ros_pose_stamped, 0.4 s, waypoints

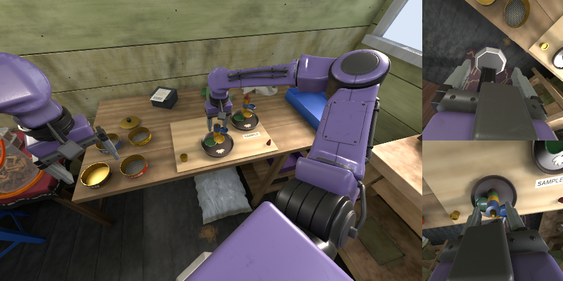R 492 -384 122, 1 0 -100, -41 -91 -1, 56. L 472 38 267, 0 0 -100, 0 -100 0, 94. Camera 130 -50 604, 50 -42 -76, -63 -77 1
right_pose: {position: {x: 0.4917, y: -0.3837, z: 0.1224}, orientation: {x: -0.978, y: 0.211, z: -0.003, w: 0.003}}
right_gripper: {position: 0.0556}
left_pose: {position: {x: 0.4722, y: 0.0382, z: 0.2669}, orientation: {x: -1.000, y: 0.001, z: 0.000, w: 0.001}}
left_gripper: {position: 0.0940}

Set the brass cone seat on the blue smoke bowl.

right_pose: {position: {x: 0.4942, y: -0.3604, z: 0.1571}, orientation: {x: -0.978, y: 0.210, z: 0.000, w: 0.000}}
left_pose: {position: {x: 0.4722, y: 0.0382, z: 0.2669}, orientation: {x: -1.000, y: 0.000, z: 0.000, w: 0.000}}
